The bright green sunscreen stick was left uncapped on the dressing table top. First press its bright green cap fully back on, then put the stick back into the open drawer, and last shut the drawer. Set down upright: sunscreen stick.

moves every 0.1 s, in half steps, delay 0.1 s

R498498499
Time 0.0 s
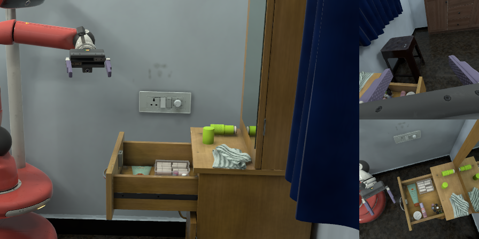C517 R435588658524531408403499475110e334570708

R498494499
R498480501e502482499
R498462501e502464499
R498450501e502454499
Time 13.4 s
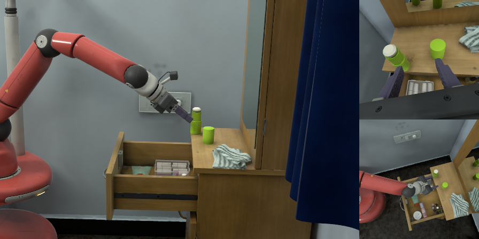C517 R514629685575564519525500403061e391572708

hold
hold
R505502495
R515508488
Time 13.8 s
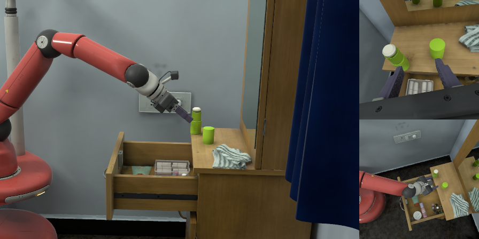C517 R514629684574564520526500403061e392572708

R533520475
R547528467
R556534468
R558536476
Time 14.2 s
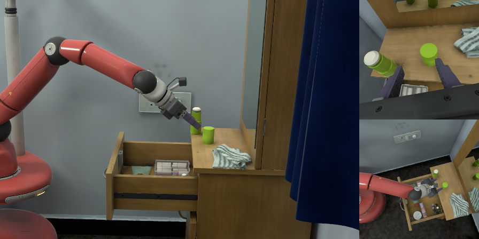C517 R522634679574564520526500403061e399578705

R551536490
R542532501
R529522507
R518516506
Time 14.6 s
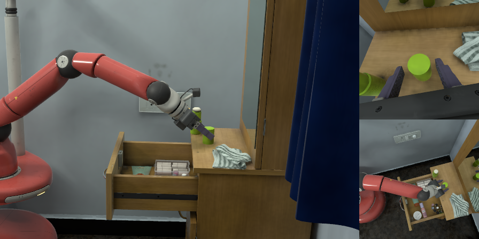C517 R532641677574564520526501403061e410588702

R509508504
hold
hold
hold
R498496499500500500469
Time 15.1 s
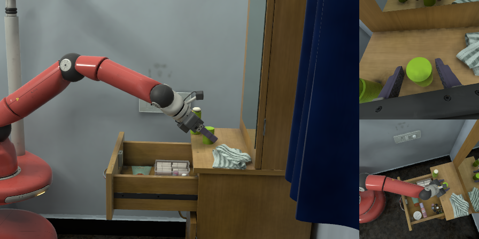C517 R535643678574564520526500403061e412591702

hold
hold
hold
hold
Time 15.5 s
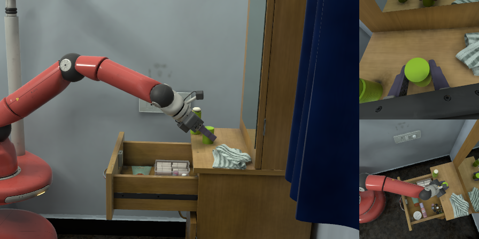C517 R535643678574564520526500403038e412591702

hold
R497492503500500500492
R495482505
R494462510
R494438516
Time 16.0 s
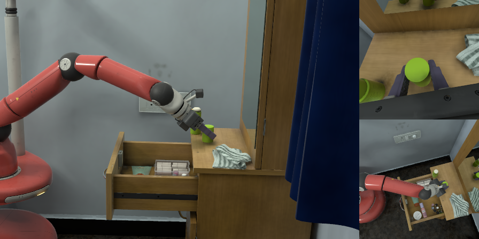C517 R534642678574564520526500403036e412591702

R492418523
R488404526
R486410539
R480424557
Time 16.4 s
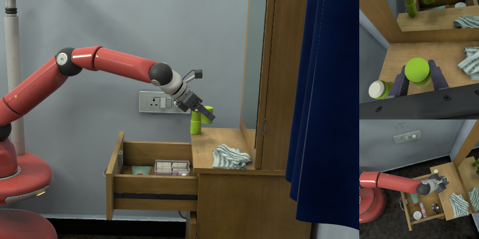C517 R533626683574564520526500403036e409587705

R478452572
R475478577
R479498568
R485502545
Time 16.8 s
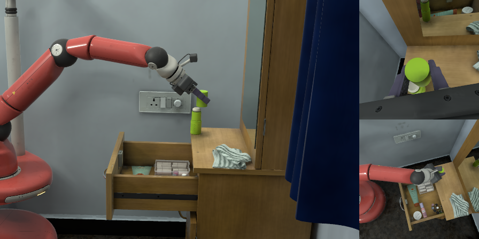C517 R529616698574564520526500403036e402581712

R492502523
R494500510
hold
hold
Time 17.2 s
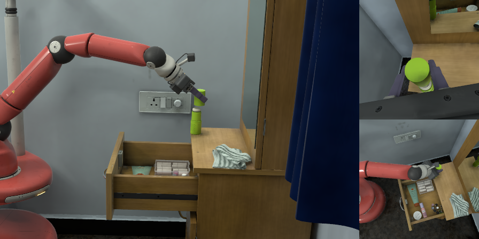C517 R527617703574564520526500403036e400579716

hold
R497502497497500511500
R494510493494500522500
R493518496493500527500
R493518498494500522500
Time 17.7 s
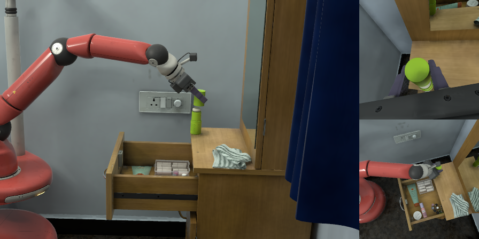C517 R527618702569570519526500403036e403581716

R493516498
R496512499
R499506502500500500500
R503502503
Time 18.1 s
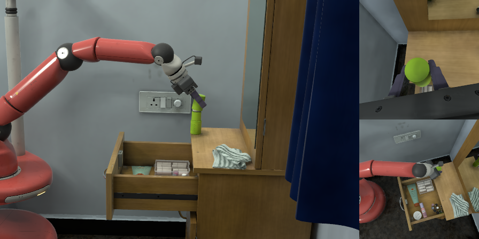C517 R526621702561577516526500403036e406585716

R502502501
R500502500
R498502501
hold
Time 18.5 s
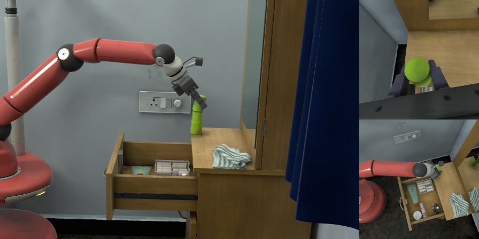C517 R527622702561578516526500403037e407586716

R493500498
R489498497
hold
R496498499
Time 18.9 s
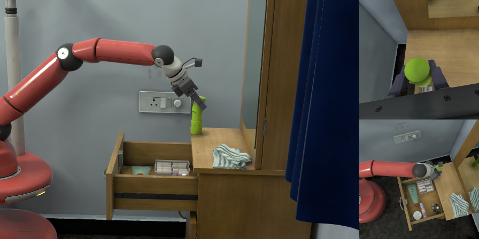C517 R526623702561578516526500403037e406585716

R498502501
R498504501499500498500
R496502501503500489500
R496498499505500480500
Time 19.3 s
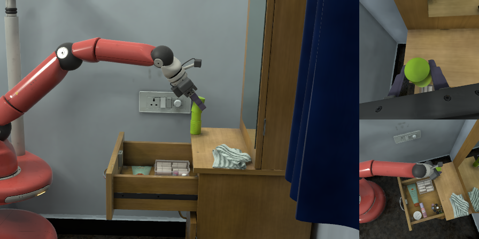C517 R526624702561577516526500403037e406584717

R495498497506500476500
R496500499506500476500
R496500499504500484500
hold
